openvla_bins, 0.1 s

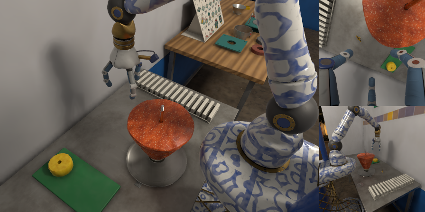R -113 -72 702, -7 70 71, -56 56 -61, 98, tips 0 -57 147, 49 28 147, -49 28 147. Base. Camera 767, 7 -70 -71

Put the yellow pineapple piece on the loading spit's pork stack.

128 128 128 128 128 128 175 128 128 128 128 128 128 128 128 128 127 145 128
